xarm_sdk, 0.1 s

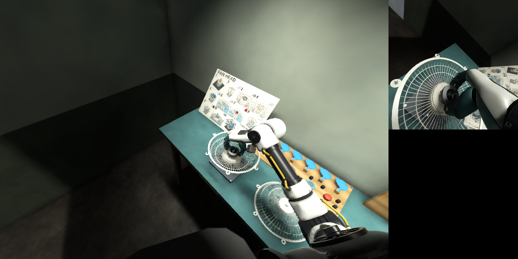R 447 -315 112, 0 -1 -100, 83 56 -1, 45, tips 15 16 124, 24 77 126, 6 76 125, -10 43 56, -22 42 51. Base. Head -15 46. Camera 70 -26 708, 67 -18 -72, -26 -97 0
arm.set_servo_cartesian([447.4, -314.9, 111.7, -179.6, 0.1, 124.2])
arm.set_gripper_position(401)
arm.move_thumb(14.9, 15.8, 124.4)
arm.move_index(23.6, 76.6, 125.6)
arm.move_middle(5.9, 75.7, 125.3)
arm.move_ring(-9.9, 43.4, 55.7)
arm.move_little(-21.8, 41.6, 51.2)
base.move(0.0, 0.0, 0.0)
head.move(-15.0, 45.9)

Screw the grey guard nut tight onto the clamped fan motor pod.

arm.set_servo_cartesian([447.1, -314.2, 108.7, -180.0, 0.1, 124.2])
arm.set_gripper_position(271)
arm.move_thumb(16.2, 32.5, 121.5)
arm.move_index(22.7, 67.9, 124.5)
arm.move_middle(6.0, 67.0, 123.3)
arm.move_ring(-10.0, 43.7, 55.4)
arm.move_little(-21.1, 40.7, 52.0)
base.move(-0.1, 0.0, 0.0)
head.move(-14.9, 46.0)
